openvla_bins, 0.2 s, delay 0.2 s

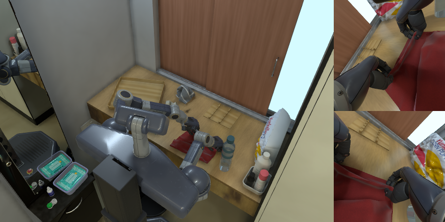R 277 226 1763, 4 69 72, 82 -44 38, 12, tips 16 38 122, 21 63 124, 4 67 124, -13 64 121, -28 66 110. L 158 140 1848, 1 70 71, -97 19 -18, 0, tips 16 -45 121, 21 -58 124, 4 -59 125, -12 -56 122, -28 -58 109. Base. Camera 2235, -1 -70 -72

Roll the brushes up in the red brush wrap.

127 128 127 128 128 128 17 128 128 128 128 127 128 128 127 128 128 127 128 128 127 128 128 128 128 128 128 128 0 128 128 128 128 128 128 128 128 128 128 128 128 128 128 128 128 128 128
